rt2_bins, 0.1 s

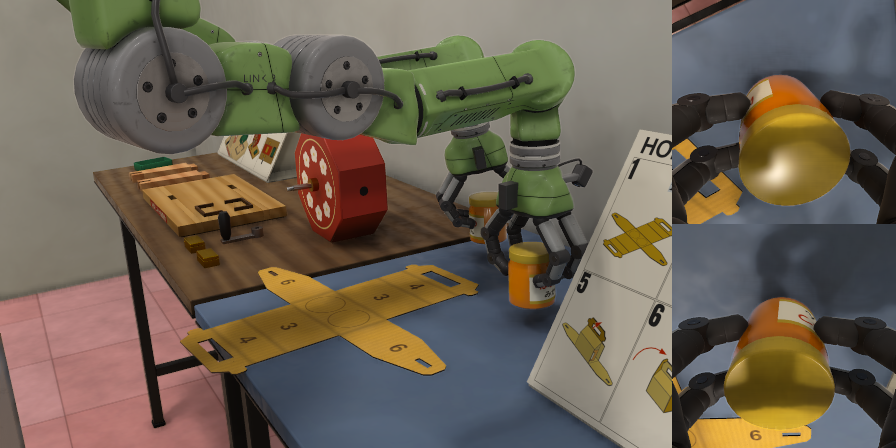R 559 -162 61, 0 0 -100, -1 -100 0, 39, tips 19 -29 136, 18 26 131, -18 28 131, -18 -32 132. L 683 67 60, 17 -3 -99, 85 -50 16, 41, tips 19 30 137, 18 -28 130, -18 -29 131, -18 30 130. Base. Camera -110 -845 439, 47 83 -29, 86 -51 -8

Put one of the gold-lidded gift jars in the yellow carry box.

0 127 129 128 128 128 128 206 128 128 128 128 128 128 128 128 128 128 128 128 128 128 128 128 128 128 201 128 128 128 128 128 128 128 128 128 128 128 128 128 128 128
